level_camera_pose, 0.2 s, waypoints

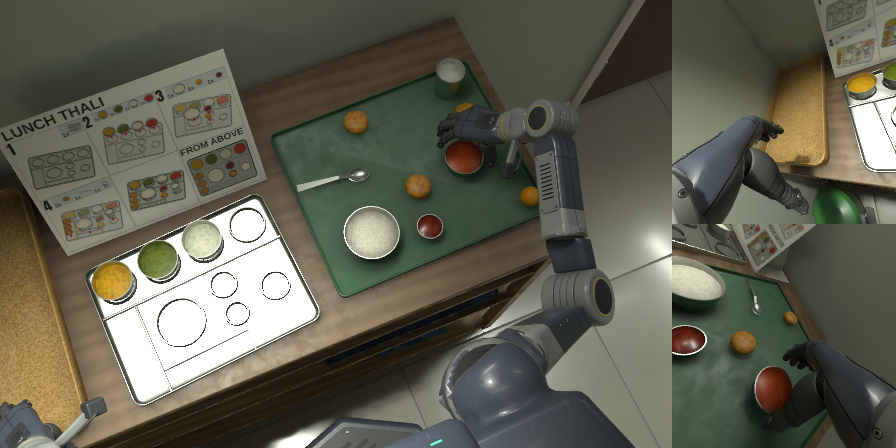R 256 1298 621, 0 100 0, -88 0 48, 88, tips 15 -5 124, 21 98 126, 4 98 125, -13 99 121, -28 99 105. L -445 1169 83, 0 100 0, 80 0 -60, 96, tips 15 12 123, 21 -106 124, 4 -106 125, -13 -107 122, -28 -104 102. Base. Camera 1369, 0 94 34, 100 0 0
R564824405500600500412500548088t500500500i500500500m500500500r500500500l500500500 L389792271500600500580500440096t500500500i500500500m500500500r500500500l500500500 B500500500

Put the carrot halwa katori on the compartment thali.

R564826405m500499500
